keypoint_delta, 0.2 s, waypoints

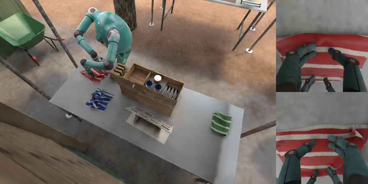R -513 1358 1100, -1 100 -1, 78 0 -62, 32, tips 0 -25 145, 12 24 147, -12 24 147. L -597 1358 998, -1 100 1, -79 -1 62, 32, tips 0 25 145, 12 -24 147, -12 -24 147. Base. Camera 1382, -3 87 49, 100 3 0

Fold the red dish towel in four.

R500507500496500503504500497t500499499i500500500m500501500 L500506500496500503504500497t500500500i500501500m500500500 B500500500
